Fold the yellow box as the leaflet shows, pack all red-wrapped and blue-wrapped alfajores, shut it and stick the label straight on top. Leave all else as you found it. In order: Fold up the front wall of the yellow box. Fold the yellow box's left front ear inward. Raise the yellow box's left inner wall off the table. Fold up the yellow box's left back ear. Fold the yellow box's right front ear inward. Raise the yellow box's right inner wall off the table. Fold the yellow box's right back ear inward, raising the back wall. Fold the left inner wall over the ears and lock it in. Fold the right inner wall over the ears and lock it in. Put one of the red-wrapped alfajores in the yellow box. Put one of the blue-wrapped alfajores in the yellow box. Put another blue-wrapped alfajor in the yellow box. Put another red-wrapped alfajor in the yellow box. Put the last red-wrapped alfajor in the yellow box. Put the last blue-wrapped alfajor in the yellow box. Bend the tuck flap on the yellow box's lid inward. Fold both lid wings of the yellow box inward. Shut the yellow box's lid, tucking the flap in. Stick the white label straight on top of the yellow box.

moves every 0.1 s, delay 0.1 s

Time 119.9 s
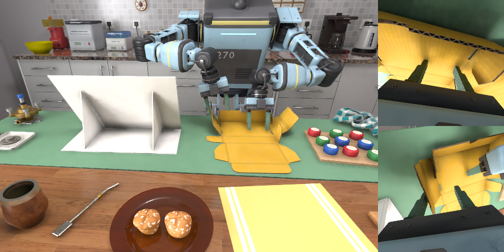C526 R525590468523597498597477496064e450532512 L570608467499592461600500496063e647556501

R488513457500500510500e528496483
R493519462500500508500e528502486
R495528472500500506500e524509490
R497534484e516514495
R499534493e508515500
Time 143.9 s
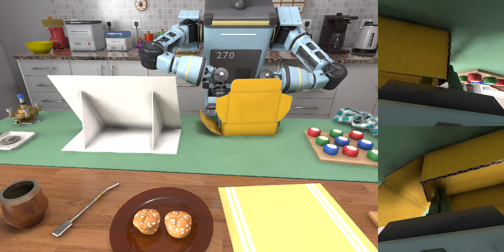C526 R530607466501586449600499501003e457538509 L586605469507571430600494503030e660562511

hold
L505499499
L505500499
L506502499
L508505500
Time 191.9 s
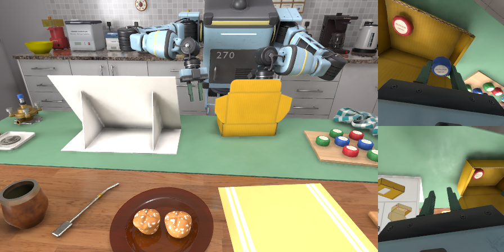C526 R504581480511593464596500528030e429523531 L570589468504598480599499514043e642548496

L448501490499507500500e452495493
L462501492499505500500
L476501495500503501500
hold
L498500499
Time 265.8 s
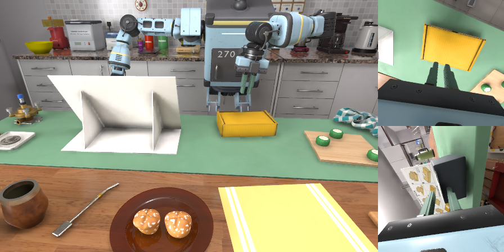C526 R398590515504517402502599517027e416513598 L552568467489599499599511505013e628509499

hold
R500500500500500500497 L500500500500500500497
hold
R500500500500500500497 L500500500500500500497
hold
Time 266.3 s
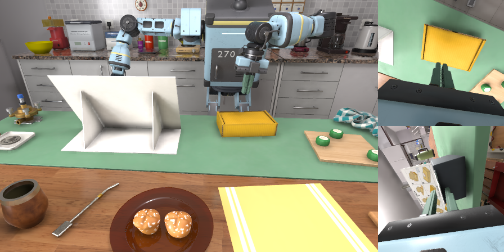C526 R398590515504517402502599517021e416513598 L552568467489599499599511505004e628509499

R500500500500500500497
hold
R500500500500500500497
hold
R500500500500500500497
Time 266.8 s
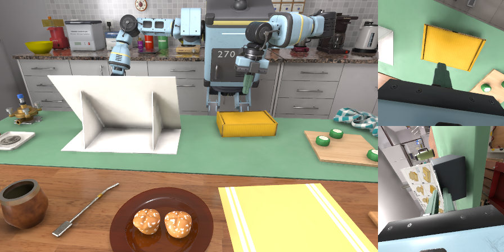C526 R398590515504517402502599517012e416513598 L552568467489599499599511505000e628509499

hold
R500500500500500500497
hold
R500501501501500500497
R500499506
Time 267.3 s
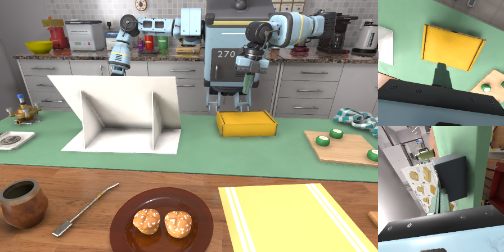C526 R398589515504516401502599517001e416513598 L553568467489599499599511505000e628509499

R499495512
R499487519e502486511
R501481521
R512480516500496500500
R527483508501492501500
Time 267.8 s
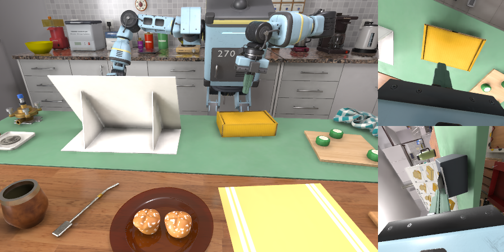C526 R398584522504517402502599517000e417506602 L552568467489599499599511505000e628508499

R540488495501489501500
R550496484501486501500
R555500479501485501500
R555500478501485501500
R555500479502485501500
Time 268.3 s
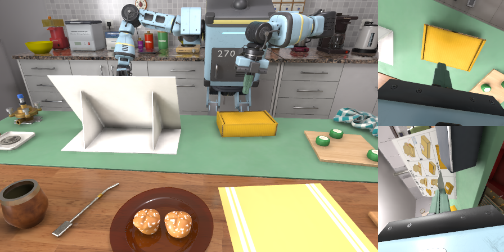C526 R420579518524519405496598519000e418500603 L552568467490599499599511505000e628508499

R556500479502485501500
R555500480501485501500
R554500480501485501500
R554500481501487501500
R554500483501490501500
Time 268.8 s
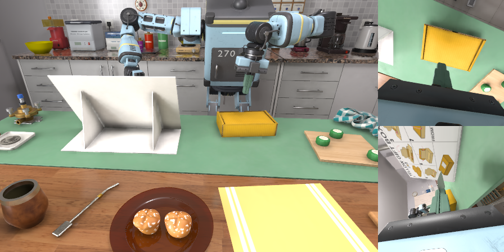C526 R448580508547522415490598520000e417506598 L552568467490599499599511505000e628508499

R554500484501493501500
R554499485501495501500
R550499487500497500500
R545500489
R541500490
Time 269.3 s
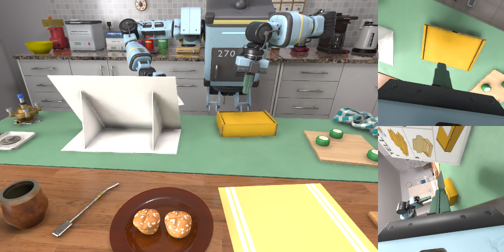C526 R480580497560524423485597519000e416520591 L552568467490599499599511505000e628508499

R535500492
R531500493
R530499493e504518482
R532499492500500500500
R535500491
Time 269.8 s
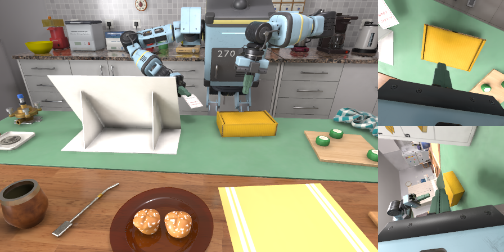C526 R499580492560524423486597519000e417534583 L552568467490599499599511505000e628509499

R537501492
R542501490500502500500
R547502488500505500500
R549504488500509500500
R546505489500513499500e538537455
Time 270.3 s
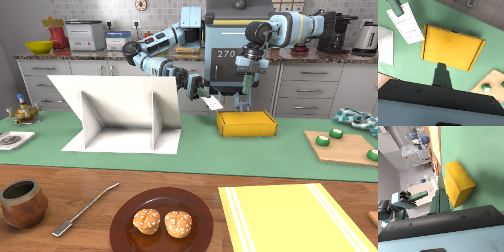C526 R521580486557523421487597519000e425547564 L552568467490599499599510505000e628509499

R540505490500515498500
R533505491499517499500
R529506492499518499500
R527505492499517498500
R522504494500514498500
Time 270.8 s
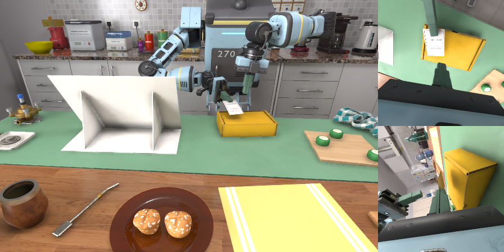C526 R542583481533522408494598521000e449568545 L552568467490599499599510505000e628509499

R516504497500511499500
R509502498500506500500
R503501499500502500500e507500496
hold
hold
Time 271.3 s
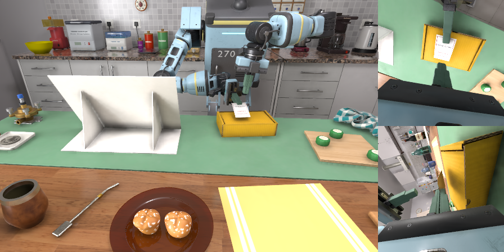C526 R550585479518521404499598521000e464576541 L552568467489599499599511505000e628509499

R502504499500500500500 L500509499
R504508498 L500519498
R504510498 L501526497
R502510499 L501529496
R500510500500501500500 L500531496
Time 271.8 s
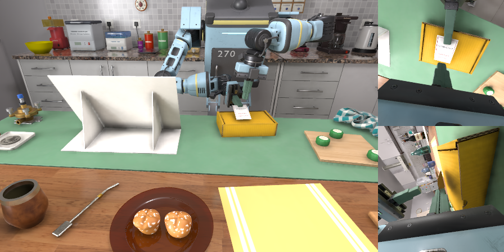C526 R551588478518521404499598521000e465577542 L553575466489599499599511505000e628513499

R500509500 L500532496e497514500
R500506500 L500529497
L500524498
L500518499
L500512499
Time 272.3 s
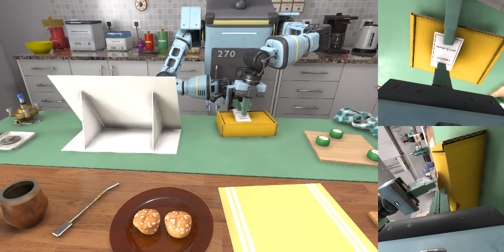C526 R551591478517521404499598521000e466578543 L553591464489599499599511505000e626521499

L500510500
L500509500
L500505500
hold
hold
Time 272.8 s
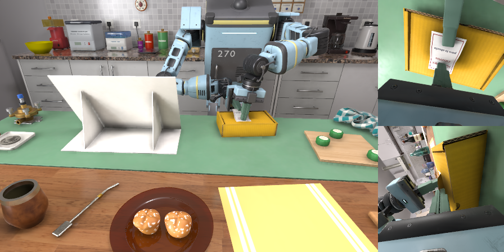C526 R551591478517521404499598521000e466578543 L553595464489599499599511505000e625524499

R500500500500500500513
hold
hold
hold
R499500501
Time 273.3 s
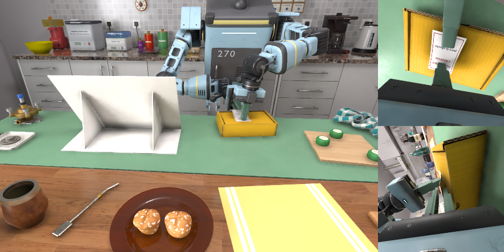C526 R551591478517521404499598521013e466578543 L553595464489599499599511505000e625524499

R498498505
R498497508
R498498509
R498497510
R498497511
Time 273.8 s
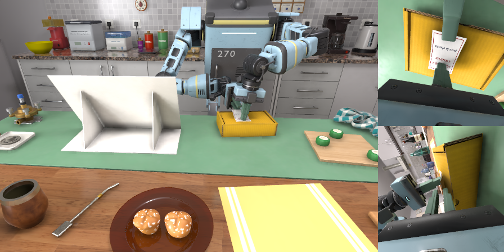C526 R550590481517521404499598521013e465579544 L553595464489599499599511505000e625524499

R498496513 L500501501
R497494516e495500503 L500496502
R497494514 L500494507
L499495514
L499502514
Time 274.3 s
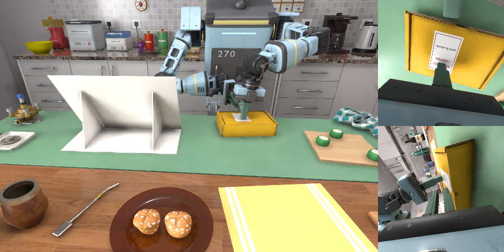C526 R549588489517521404499598521013e463579546 L553594465490599499599510505000e626523499

R500500500 L500509507
L500511501
hold
L500501500
L500494501e502493500
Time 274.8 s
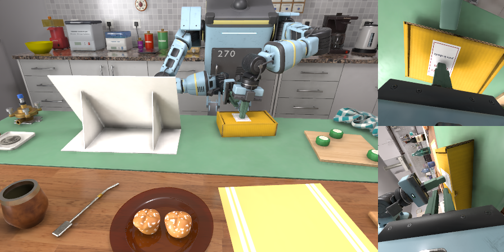C526 R549587489517521404499598521013e463580546 L552595469489599499599511505000e627523499

L499490507
R500499500 L499492515
L499503516
L500513508
L500514501
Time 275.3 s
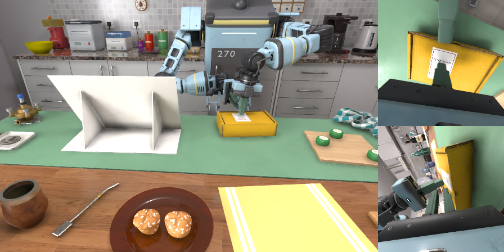C526 R549587489517521404499598521013e463580546 L552593474489599499599511505000e629521499

L500507500
L500501500
L500492502
L499488507
L499492514
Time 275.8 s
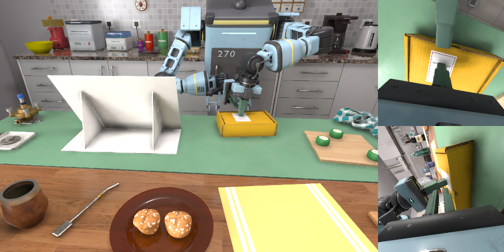C526 R549588489517521404499598521013e463580546 L552594475490599499599510505000e629522499

L499503514e502497500
L500513507
L500515502
hold
L500500500
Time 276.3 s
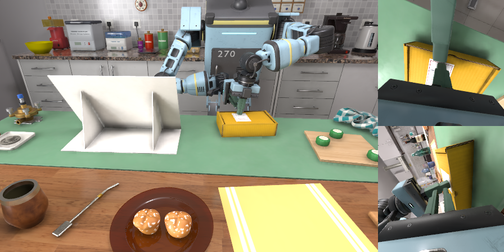C526 R549587489517521404499598521013e463580546 L552596480490599499599511505000e630522499

L500492500
L500488500
L500491499
hold
hold
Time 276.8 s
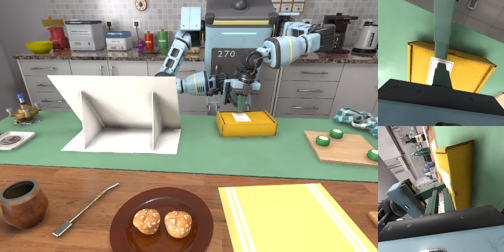C526 R549587489517521404499598521013e463580546 L552592480489599499599511505000e630520499

hold
R498493506500500500527 L500488499500500500540
R495485513 L504476496
R492480518 L517468493500500498500e513478502
R492479519 L531465490500500495500
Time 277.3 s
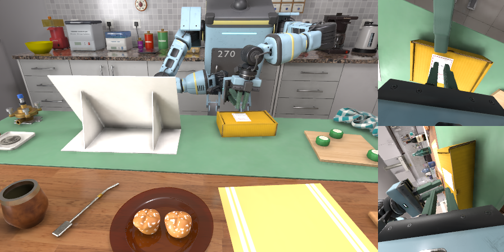C526 R548584492517521404499598521029e462579547 L553587479489599499599511505021e631518499

R493480518 L539465489501500494500
R494484515 L540468490501500495500
R496491508 L533474492500500496500
R499497502 L525481494500500496500
L513490496
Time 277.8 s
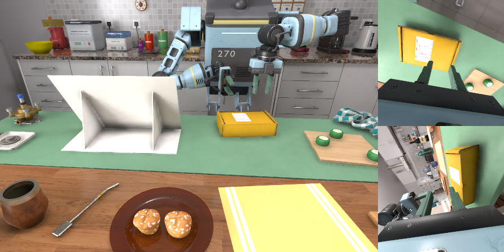C526 R545575500517521404499598521040e460579548 L571570473498600499600502505040e644507502

L504497498
R500500500
hold
hold
hold
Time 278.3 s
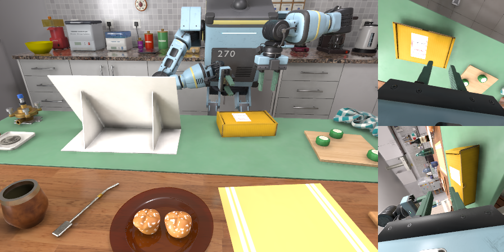C526 R545575500517521404499598521040e461579548 L575567472500600500600500505040e645505502

hold
hold
hold
hold
hold
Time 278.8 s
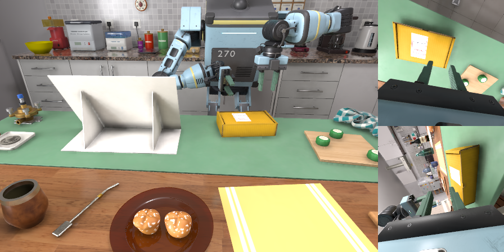C526 R545575500517521404499598521040e461579548 L575567472500600500600500505040e645505502

done
